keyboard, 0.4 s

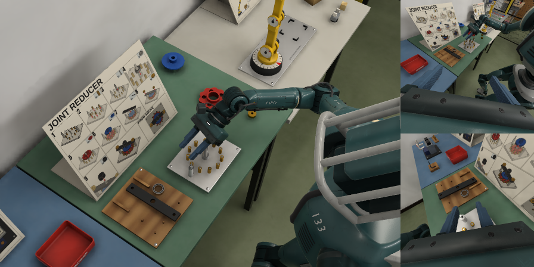R 19 1244 813, -64 62 -46, -58 0 81, 40. L 8 1042 311, 7 51 85, 99 3 -11, 110. Base. Camera 1363, 4 82 58, 100 -4 0

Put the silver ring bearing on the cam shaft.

R> a68 f19 s57 i2 q6 l2 z20
